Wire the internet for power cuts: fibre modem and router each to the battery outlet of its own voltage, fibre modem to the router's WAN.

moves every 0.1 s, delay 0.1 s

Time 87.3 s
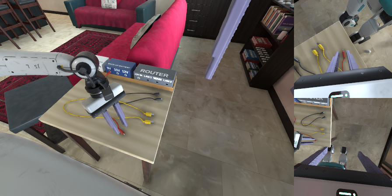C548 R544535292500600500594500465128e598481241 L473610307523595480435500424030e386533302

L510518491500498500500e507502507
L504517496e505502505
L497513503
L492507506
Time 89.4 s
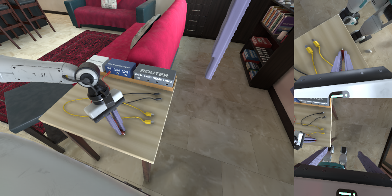C548 R544535292500600500594500465128e598481241 L470617309524595481437500423011e385534301

L497484505500499500500
L494478508500497500500
L491472512500495500500
L489470516500492501500
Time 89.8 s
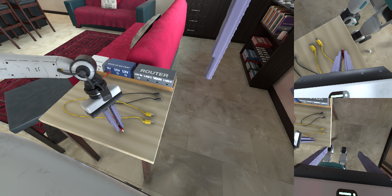C548 R544535292500600500594500465128e598481241 L468610312525595482439500421011e382532298

L485475522499486503500
L481483527500481505500
L479491530501477505500
L478497531501475505500
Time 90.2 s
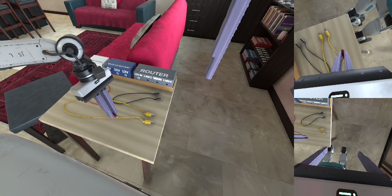C548 R544535292500600500594500465128e598481241 L461600322524596487459498409011e379531294

L478499531501474505500
L479499531501473504500
L478499531502473503500
L478500532502474503500
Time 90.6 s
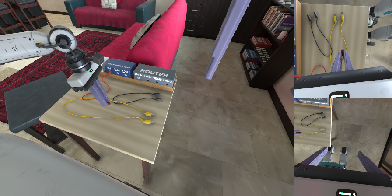C548 R544535292500600500594500465128e598481241 L451599335521598497499497400011e377531291

L478500531502474502500e499498497
L478499531503474501500e499496497
L478499531503474500500
L479499531503473500500
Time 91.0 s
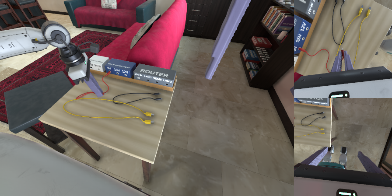C548 R544535292500600500594500465128e598481241 L441599349518598508538500407011e376531290

L478500531503473499500
L478500532503474498500
L477502532503476498500
L477503533503478498500
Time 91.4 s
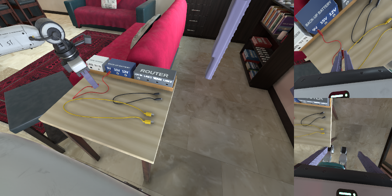C548 R544535292500600500594500465128e598481241 L430600364514597519574502433011e377531291

L477506534503480498500
L476509535503481497500
L477511535503483497500
L480511533503485498500
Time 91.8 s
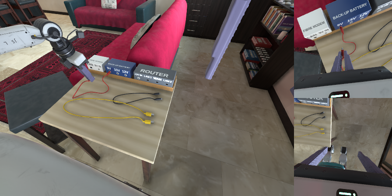C548 R544535292500600500594500465128e598481241 L421603377512596525589500454011e379532294

L489511527502489499500
L499509519501493500500
L503507511501496501500
L502504506501498500500
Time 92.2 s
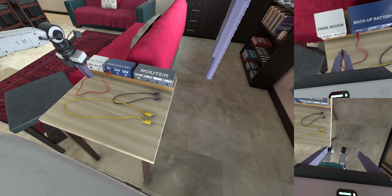C548 R544535292500600500594500465128e598481241 L417607388510595528595500468011e383532299

hold
L500500501500500500500
hold
hold
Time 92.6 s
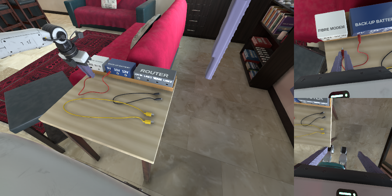C548 R544535292500600500594500465128e598481241 L417608389509595529595500469011e384532300

hold
L501500503
L503500507
L504500511
L505500513e512497511
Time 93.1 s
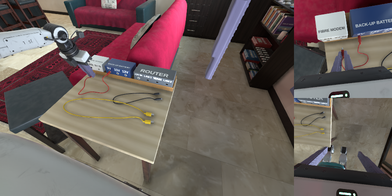C548 R544535292500600500594500465128e598481241 L418608391509595529595500469011e386532302

L505500514e513496512
L505499513
L503500510
L502500507
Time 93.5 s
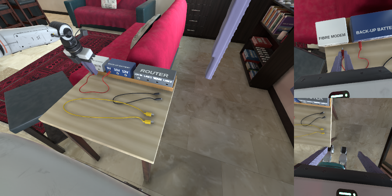C548 R544535292500600500594500465128e598481241 L420608397509595529595500469011e391531307

L502500506
L502500505
L501500505501500500500
L501499505
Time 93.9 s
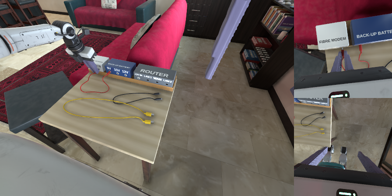C548 R544535292500600500594500465128e598481241 L421608399509595529595500469011e393532308

L502499506502500500500
L503499508
L503499510502500499500
L504499512503500499500
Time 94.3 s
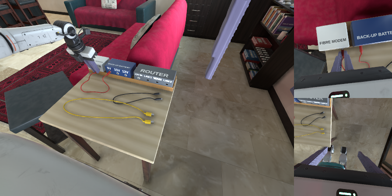C548 R544535293500600500594500465128e598481242 L421608401510595529595500469011e395532310

L504499513504499499500
L504499513504499499500
L504499513
L504499514
